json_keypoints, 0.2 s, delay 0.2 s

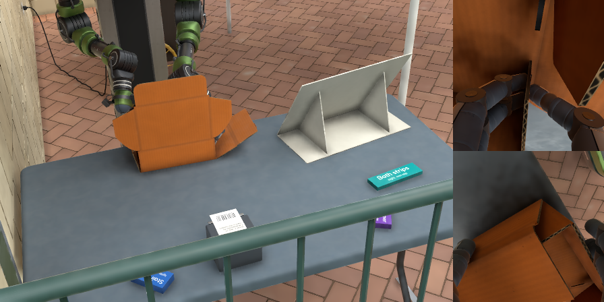R 499 -103 812, 18 14 -97, -85 52 -8, 120, tips 0 -69 146, 12 68 147, -12 68 146. L 595 128 772, 30 -6 -95, 2 100 -5, 0, tips 0 7 143, 12 -7 146, -12 -6 146. Base. Camera 2211 -247 1876, -80 21 -57, 29 96 -5
{"right": {"points": [477.8, -120.4, 928.9, 558.6, -139.4, 817.7, 439.7, -67.1, 806.5], "thumb": [0.0, -68.5, 145.8], "index": [11.5, 68.0, 146.8], "middle": [-11.5, 68.5, 146.1]}, "left": {"points": [559.9, 134.9, 886.5, 595.6, 138.0, 771.6, 595.2, 118.1, 772.6], "thumb": [0.0, 6.7, 143.4], "index": [11.5, -7.0, 145.6], "middle": [-11.5, -6.3, 145.9]}, "base": [0.0, 0.0, 0.000]}

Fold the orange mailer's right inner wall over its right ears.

{"right": {"points": [482.9, -101.4, 927.6, 559.3, -137.0, 817.6, 464.2, -37.1, 806.3], "thumb": [0.0, -67.0, 146.0], "middle": [-11.5, 67.7, 147.1]}, "left": {"points": [561.0, 135.5, 879.4, 595.1, 138.9, 764.0, 594.7, 118.9, 765.0], "thumb": [0.0, -19.5, 127.1], "index": [11.5, 14.5, 134.5], "middle": [-11.5, 16.8, 133.9]}, "base": [0.0, -0.1, 0.000]}
